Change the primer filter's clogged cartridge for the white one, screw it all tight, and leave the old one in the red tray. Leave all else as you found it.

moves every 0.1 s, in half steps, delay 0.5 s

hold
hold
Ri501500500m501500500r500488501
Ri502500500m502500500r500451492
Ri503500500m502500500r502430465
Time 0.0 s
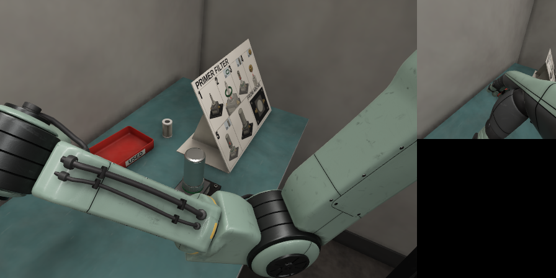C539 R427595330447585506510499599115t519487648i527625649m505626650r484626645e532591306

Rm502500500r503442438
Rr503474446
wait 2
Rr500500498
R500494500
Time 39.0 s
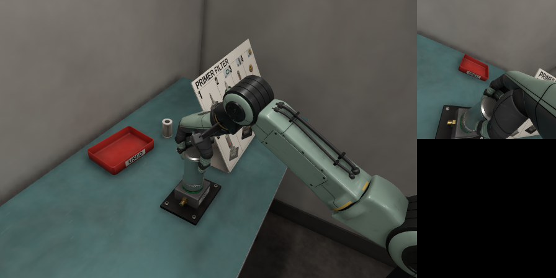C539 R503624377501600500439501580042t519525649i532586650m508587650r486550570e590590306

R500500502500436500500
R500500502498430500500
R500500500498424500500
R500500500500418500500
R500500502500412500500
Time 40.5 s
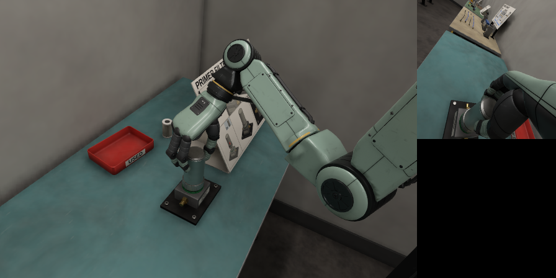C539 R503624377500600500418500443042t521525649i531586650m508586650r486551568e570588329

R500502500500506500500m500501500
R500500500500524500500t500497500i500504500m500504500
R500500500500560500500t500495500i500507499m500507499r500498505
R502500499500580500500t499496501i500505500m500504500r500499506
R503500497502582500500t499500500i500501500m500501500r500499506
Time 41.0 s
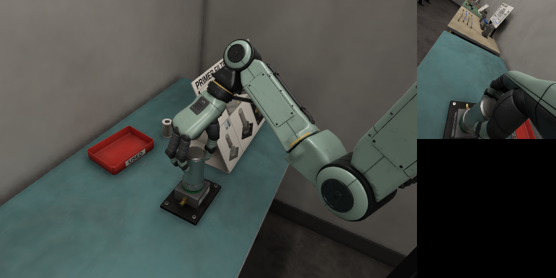C539 R503624377500600500416500445047t521522649i531588650m508588650r486551568e570588329

R500498498502578500500i500498500m500498500r500499507
R498498500502570500500i500498500r500499506
R498500500502564500500t500501500m500499500
R500500500502562500500
R500500500502560500500
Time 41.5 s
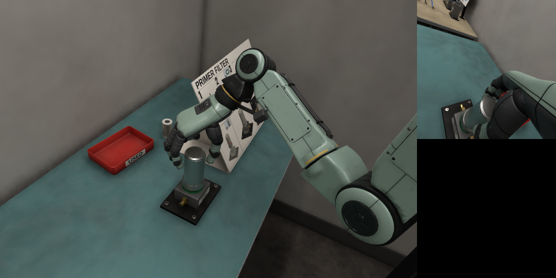C539 R503624378501600499401500489058t520517649i531595650m508594650r486550573e576590320

R500500498502556500500
R500500498502554500500
R498500500502556500500
R498500500500556498500
R498500500500556498500
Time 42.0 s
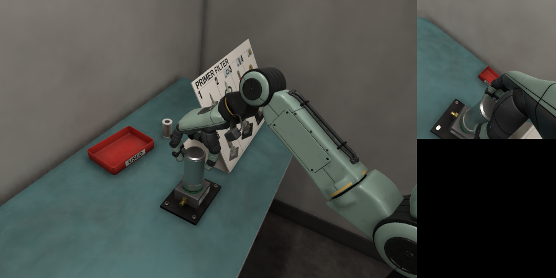C539 R503624378500600499414501552054t520519649i531593650m508592650r486549579e586590306

R498500500500558500500
R500500500500564500500
R500500500500568498500
R498500500500572498500
R498500500499578498500
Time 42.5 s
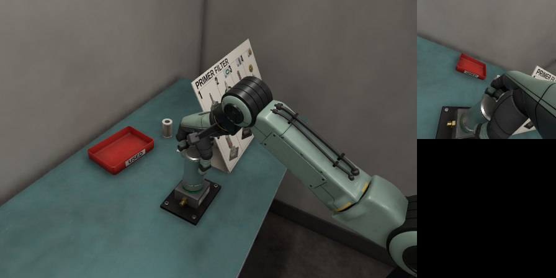C539 R503624377500600500453500588054t520519649i531593650m508592650r486549579e590590306

R498500500499560498500
R500500500499526498500
hold
hold
R500500500
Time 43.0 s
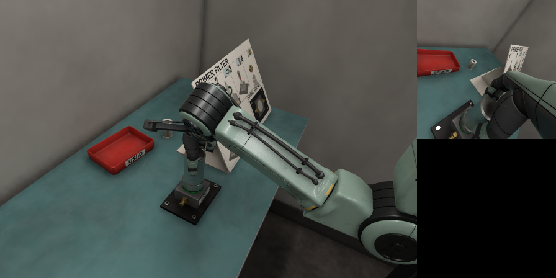C539 R503624377499600501517499599054t520519649i531593650m508592650r486549579e580590313

Rt500504500i500496500m500496500
R498502500500498500500t500505500i500495500m500495500
Ri500495500m500495500
R502500500500496500500t500499500i500495500m500499500
Rt500508499m500496499
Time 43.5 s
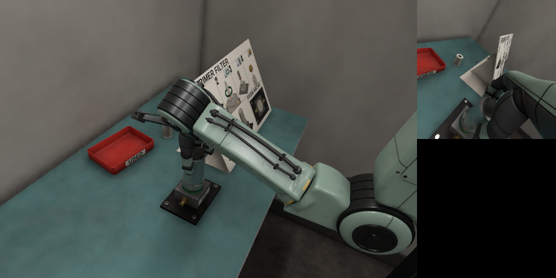C539 R503624377500600500536500593054t520519649i531593650m508592650r486549579e572590316

R500500500500490500500t501525494i499489497m500488496r500500497
R500500500500460500500t503541487i498482495m499482493
R500498500500432502500t504543486i498480495m499480493r500500496
R502498500500424502500t504543486i498479495m499479493r500500497
R502498500501428502500t504543485m500479493r500500497
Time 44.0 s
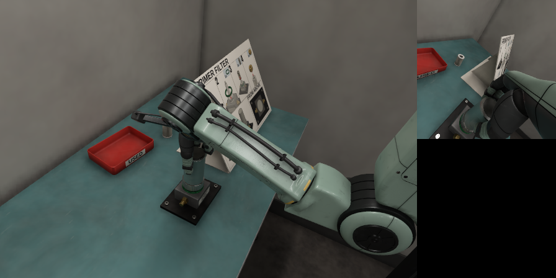C539 R503624377500600500534500594047t520521649i531587650m508588650r486549579e573590316

R500498500501434502500r500501497
R500498500500440500500r500501497
R500498500500442500500
R500498500500444502500t502543485i497478494r500501497
R500498500500446502500
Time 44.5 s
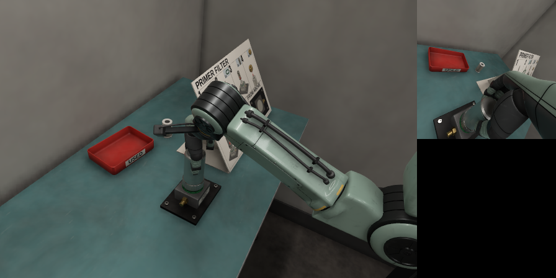C539 R503624377501600499484501599042t521525648i531586650m507586649r486549574e583590311

R500498500500444502500
R500498500500444500500r500501498
R500498500500444500500
R500500500500440500500
R500498502500436500500
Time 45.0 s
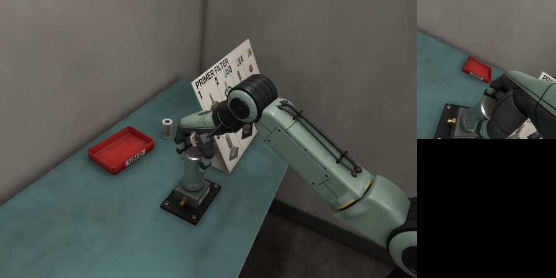C539 R503624377501600500433501574042t521525648i531587650m508587650r486550570e590590305

R500498500500432500500
R500500500498426500500
R500500502498420500500
R500500500498414500500
R498498500498420500500
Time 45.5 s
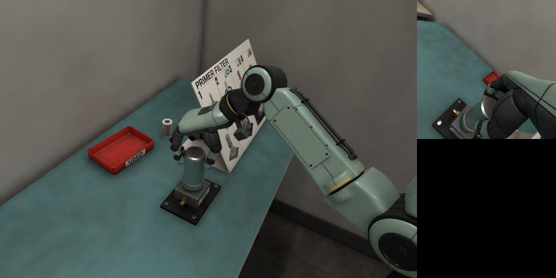C539 R503624377500600500404500527042t520525648i531586650m508587650r486551567e585590307

R498498500499454498500
hold
hold
Rt502538488i497480495m500481494
R500500500500502500500t501518496i499491498m500491497
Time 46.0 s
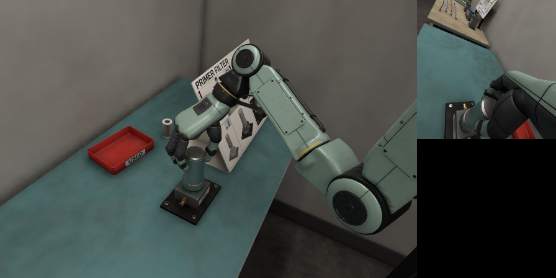C539 R503624377499600500411499454042t520525648i531586650m508587650r486551567e574589324

R500500500500504500500t501500500i501500500m500499500
R500500500500504500500t500499500i500501500m500501500
R500500500500506500500
R500500500500516500500t500501500i499501500m500501500
R500500500500546500500t500499500i500502500m500502500
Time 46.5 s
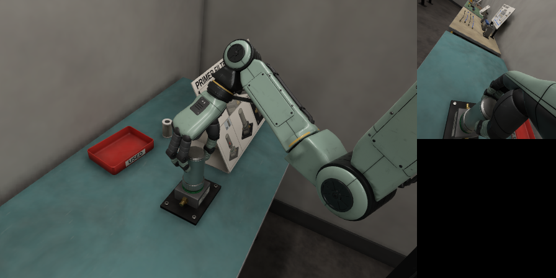C539 R503624377500600500418500443043t520525648i531586650m508587650r486551567e570588329

R500500498500574500500t501495500i500506500m500505500r500499502
R501500496500582500500t500496500r500498506
R501500496500580500500t500498500i499502500m500502500r500499506
R500500500502574500500t499501500i499499500r500499507
R500500502502566500500r500499506
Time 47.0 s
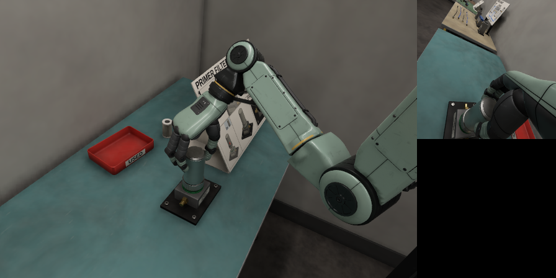C539 R502624378500600500411500454048t520521649i531589650m508589650r486551567e571589327

R500500500502562500500r500499505
R500500498502560500500t500501500
R500500498502558500500
R500498500502556500500
R500500500502554500500
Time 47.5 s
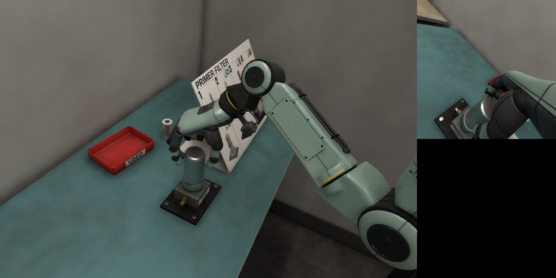C539 R503624377500600499403501525055t520518649i531593650m508593650r486549576e582590311

R498500500500556500500
R498500500500556498500
R500500500500558498500
R500500500500562500500
R498500500500566500500
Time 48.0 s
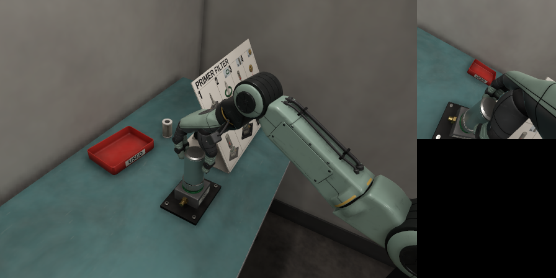C539 R503624377500600499432500573054t519519649i531593650m508593650r486549579e589590305

R498500500500570498500
R498502500499576498500
R498500500499570498500
R498500500499540498500
hold
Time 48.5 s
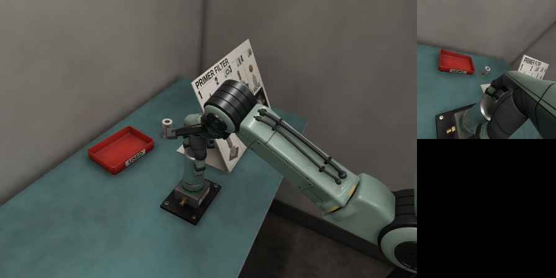C539 R503624377499600500483500599054t519519649i531593650m508593650r486549579e587590309

hold
hold
hold
Rt500502500i500497500m500497500
R500500500500498500500t500505500i500495500m500495500
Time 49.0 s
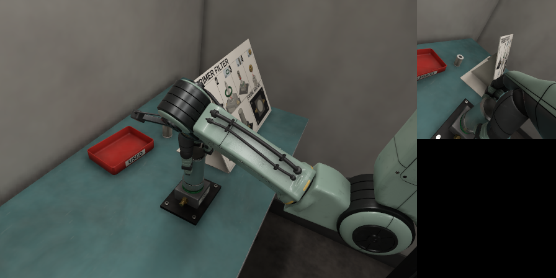C539 R502624377500600500536500593054t519519649i531593650m508593650r486549579e573590316

Rt500505500i500495500m500495500
R502500500500498500500t499500500i500495500m500495500
R500500500500496500500t500507499i500496499m500496499
R500500500500490500500t502525495i499489498m500489497r500500497
R500500498500462500500t503540488i498482496m499483494
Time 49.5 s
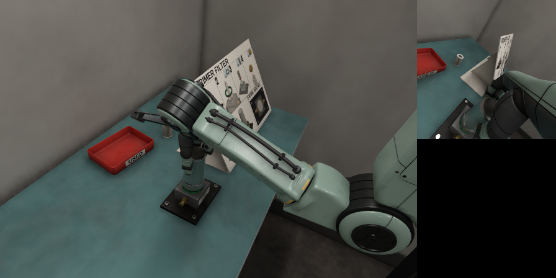C539 R503624377500600500536500593051t520520649i531591650m508591650r486549579e572590316

R500498498500434500500t504544485i498479494m499480492r500500496
R502496500500426502500t504544485i498477494m499478492r500500497
R502496500500430502500r500500497
R502496500500434502500r500501497
R500496500501438502500r500501497
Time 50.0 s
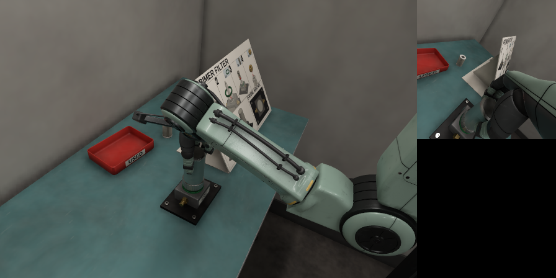C539 R503624377500600500528500596044t520523649i531587650m508587650r486549578e574590315

R500494500501440502500
R502494500500442502500r500501497
R502494500500444502500
R500494500502444500500
R500494500502444500500t502544485r500501498
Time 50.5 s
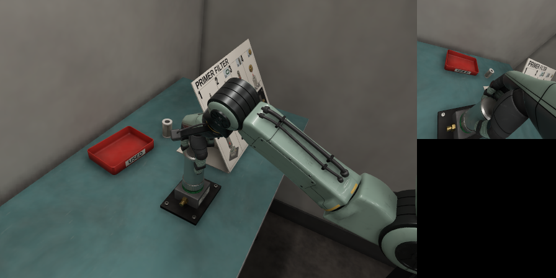C539 R503624377501600499462501593043t521524649i532586650m507587650r486549572e587590308

R501492502500444502500
R500492502498440501500
R500492502500436500500
R501492502500434500500
R500496502498426500500
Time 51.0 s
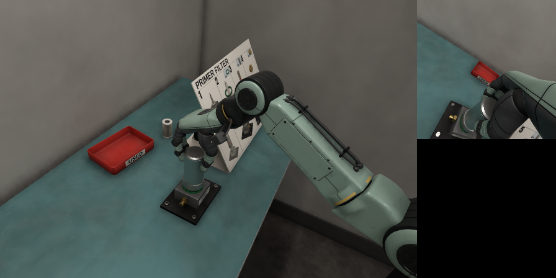C539 R503624377501600500419500559043t521525649i532586650m507587650r486551569e589590305

R500496500498420500500
R500496500498414500500
R500496502498408500500
R500496502498430500500
R500496500499468498500
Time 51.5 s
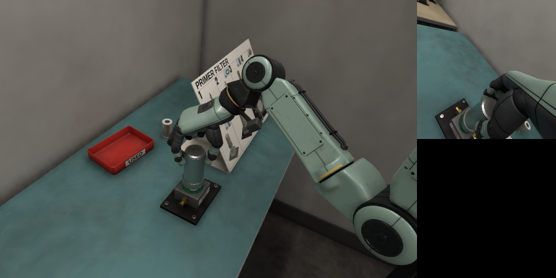C539 R503623377500600500400500502043t519525649i532586650m507587650r486551567e581590312

hold
hold
R500496500
R500490502
R500482500500502500500t505543485i496478494
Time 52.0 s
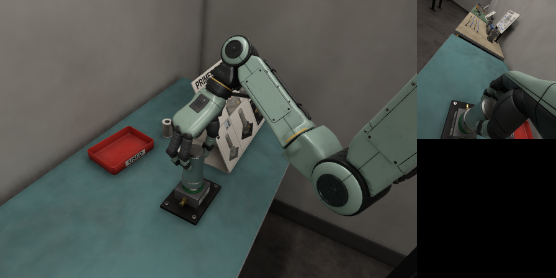C539 R503622378499600500424499435043t519525649i532586650m507587650r486551567e569588331

R500474500500506500500
R500470498500510500500
R500464498500520500500
R500458500500530500500
R500456500500536500500
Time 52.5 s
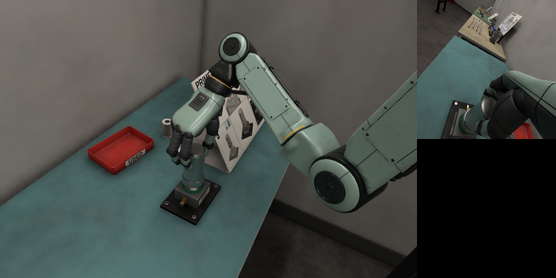C539 R503621378500600500424500435043t519525649i532586650m507587650r486551567e568587332

R502454500500536500500
R502452500500536500500
R500450500500534500500
R499450498500534500500
R497450497500536500500
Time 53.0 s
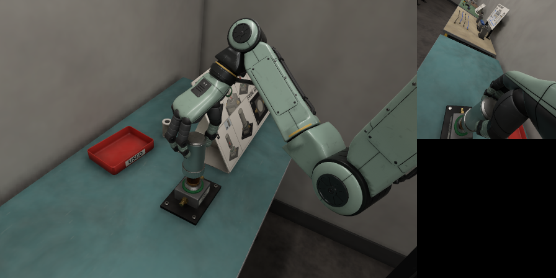C539 R503611377500600500413500450043t520525649i531586650m507587650r486551567e569588331

R487466486500536500500
R475488475500534500500
R469512468500534500500
R465530465500534500500
R464542462500534500500
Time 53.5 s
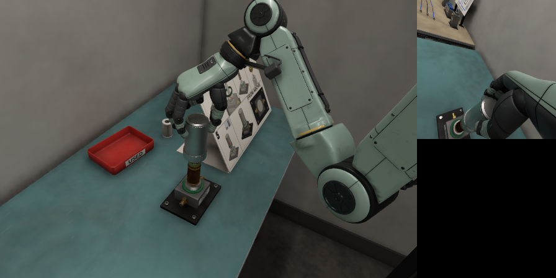C539 R503598377500600500401500483043t520525649i531586650m507587650r486551567e571588328

R462548462501536502500
R461554459501536502500
R459560457500534500500
R454568454502532500500
R452572453501530502500
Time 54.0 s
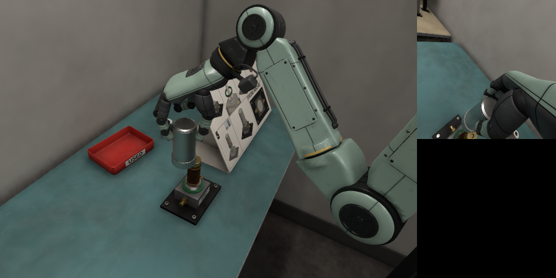C539 R495600370501600499401501517043t520525649i531586650m507587650r486551567e574590320

R457572457500526502500
R464568462500520502500
R472562471502514500500
R481554479502510500500
R490546489500506502500
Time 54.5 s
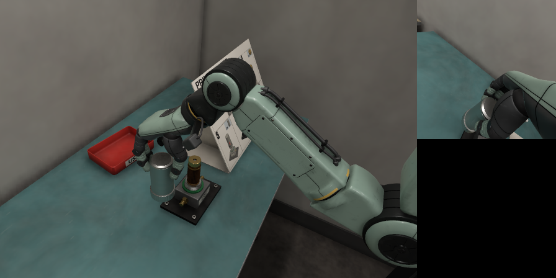C539 R483617358501600500413501548043t520525649i531586650m507587650r486551567e582590311

R499538498
R502526500
R500516498
R500506498
hold
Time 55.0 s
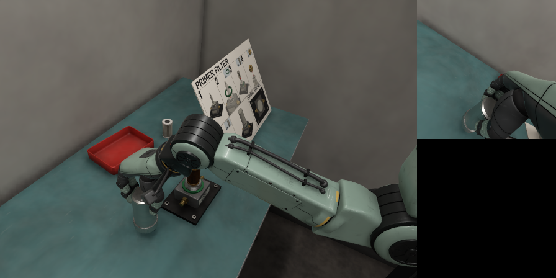C539 R475634350501600500421500562043t520525649i531586650m507587650r486551567e583590312

R500502500
hold
R500498500
hold
Rt503543485i497477494m501478492
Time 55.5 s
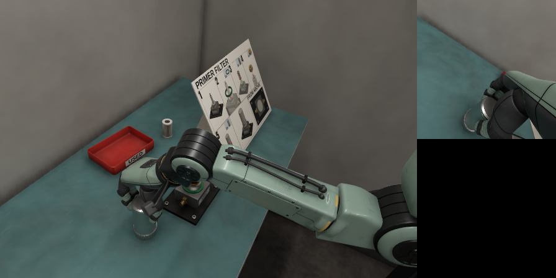C539 R475639349500600500422500562043t520525649i531586650m507587650r486551567e584590311

hold
R500500500t502538489i497480495m500481494
Rt501516497i498492498m500492498
R500502500t501500500i500501500m499500500
Rt501500500
Rt501500500i500501500m499501500
Rt501500500
Rt500499500i500502500m500502500
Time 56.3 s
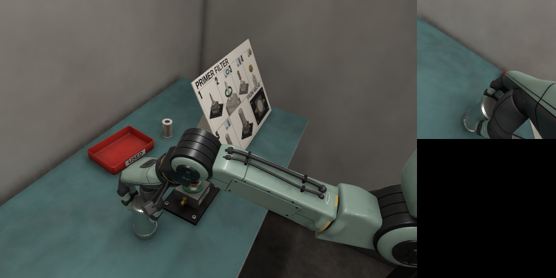C539 R475639350500600500422500562043t519525649i531586650m508587650r486551567e584590311

Rt500494500i500506500m501506500r500499502
Rt500491499i500509499m501509499r500499506
Rt500495500i500506500m501506500r500497508
Rt500499500i500501500m500501500r500498508
Rm500498500r500499506
hold
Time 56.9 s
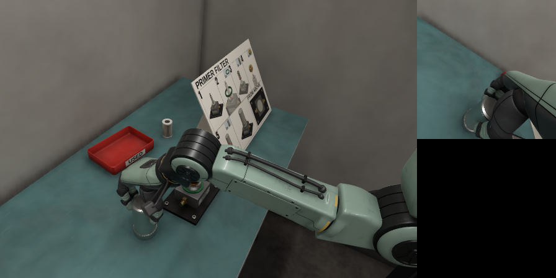C539 R475639350500600500422500562050t520521649i531590650m507591650r486551568e584590311

R500498500t500501500
R500494500r500500501
R500484500
R500472500
R500460500500510500500
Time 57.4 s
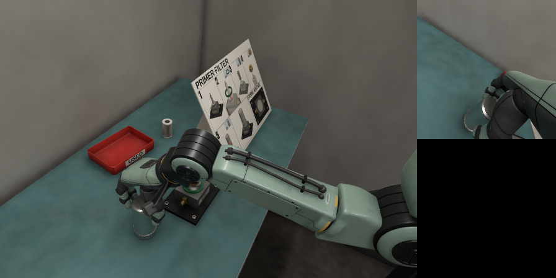C539 R475639350500600500422500562061t520516649i531596650m508596650r486548578e584590311

R500452500500524500500
R500446500500532498500
R500442500500536498500
R506444508500536500500
R516450518500536498500
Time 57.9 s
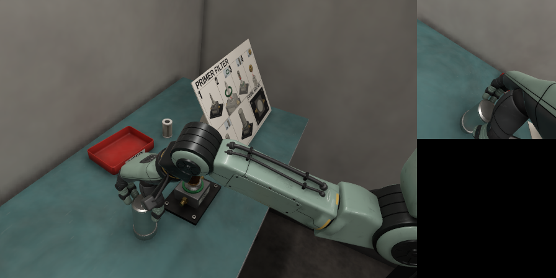C539 R475635350500600500422500563060t520516649i531595650m508596650r486548580e584590311

R526460527499536498500
R535470535500536498500
R539478541500538498500
R541482541500538500500
R541488541500536498500
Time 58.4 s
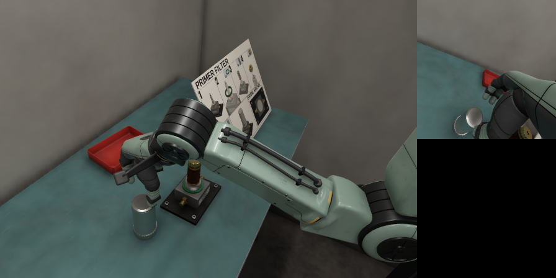C539 R476620351499600500446500584060t520516649i531595650m508596650r486548580e578590313

R543492542500536498500
R543492543500536498500
R543494543500536498500
R543498543500538498500
R541504541500536498500
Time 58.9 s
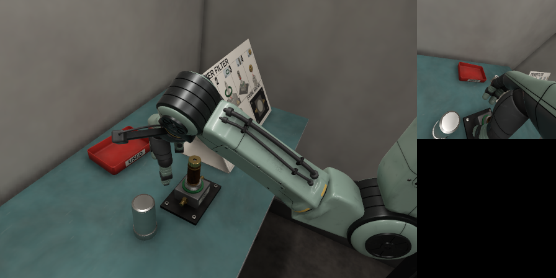C539 R486613361499600499478500598060t520516649i531595650m508596650r486548580e574590314

R535516533500532498500
R525526525500528498500
R513520514502518499500
R505508503502508499500
hold
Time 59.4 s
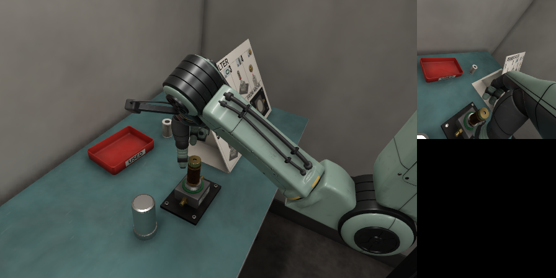C539 R498611373499600499513501599060t520516649i531595650m508596650r486548580e572590315

hold
R498510500500502500500t500501500i500499500m500499500
R498522500500504500500t500504500i500495500m500495500
R500530500500504500500t500508500
R500530500500506500500t500505500i500495500m500495500
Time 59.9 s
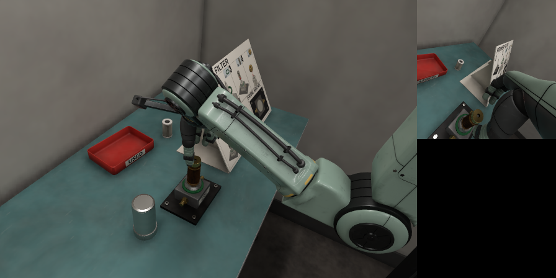C539 R503615377500600500531500595060t520516649i531595650m508596650r486548580e572590316

R500524500500506500500t500504500i500495500m500495500
R500518500500504500500t500504500i500495500m500495500
R500510500
Rt500508499i499496500m500496499r500500499
Rt499500500i499500500m501500500r501500500
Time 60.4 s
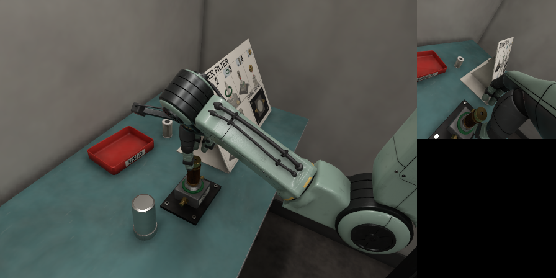C539 R503621377500600500533500594050t520521649i531591650m508591650r486548580e572590316

Rt500499500i500501500
Rt500499500i500499500m500499500r500500501
Rt500505500i500495500m500495500
Rt500505500
Rt500504500i500495500m500496500
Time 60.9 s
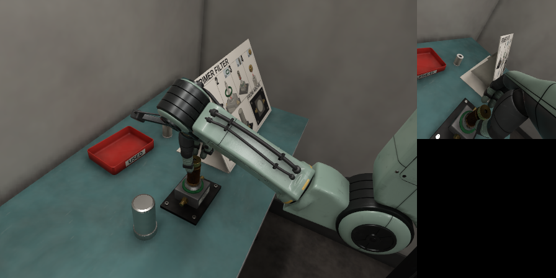C539 R503624377500600500536500593036t520529648i531584650m508585649r486548579e572590316

Rt500504500i500495500m500495500
Rt500504500i500495500
Rt500499500i500495500m500495500
Rt500507498i500496499m500497499r500500499
Rt502524493i499489497m499490496r500500497
Rt504539485i497483493m499484492r500500496
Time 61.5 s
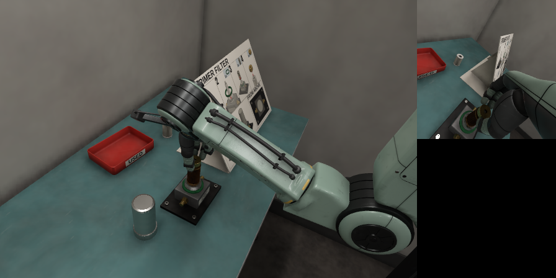C539 R503624377500600500536500593030t520531649i530580650m508580650r487548580e572590316

Rt505542482i497480492m499481491r500500496
R500500500t506542482i497479492m499480491r500500497
Rr500500497
Rr500500497
Rr500501497
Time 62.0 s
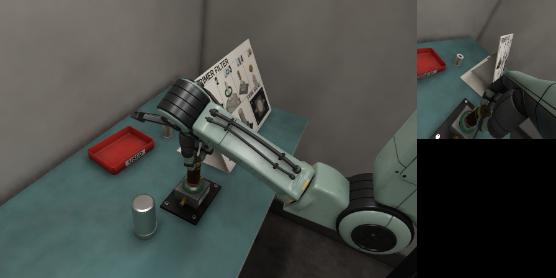C539 R503624377500600500536500593022t519534648i531575650m508576649r487549578e572590316

R500500500500498500500r500501497
R500500500500486500500
R500500500500468500500r500501497
R501500502500446500500
R500500502500430502500
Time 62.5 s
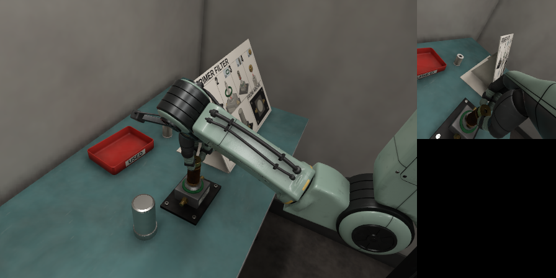C539 R503624377500600500536500593021t519535648i532575649m508576649r487549573e572590316

R498500500500428502500t501541482i496479492m500483492r500502499
R498500500501432502500
R498500500501438502500t497541482i496477491
R498500500502440500500
R498500500500442500500
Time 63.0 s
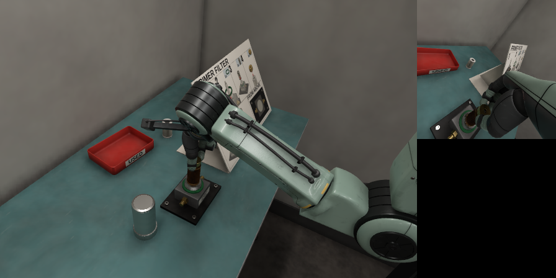C539 R503624377501600499505500600020t525535648i532575650m507573649r487550568e579590313

R498500500500444500500
R500500502500444502500
R500500502500444502500t501541482i496479492m499481491
R500500500500444500500
R500500502500442500500
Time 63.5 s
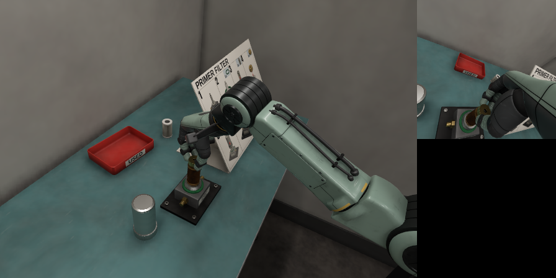C539 R503624377501600500446500584020t523536648i532575650m508575649r487552568e590590306

R500500502500440500500
R500500502500436500500
R500500502498430500500
R500500502499424498500
R498500501499416498500
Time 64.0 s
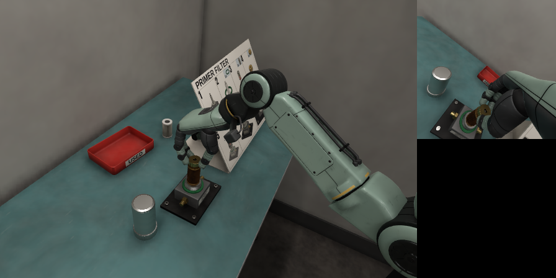C539 R503624377500600500410500544020t521536648i533575650m508576649r487552568e587590305

R498500501498410500500
R500500502498436500500
R500500502499474498500
hold
hold
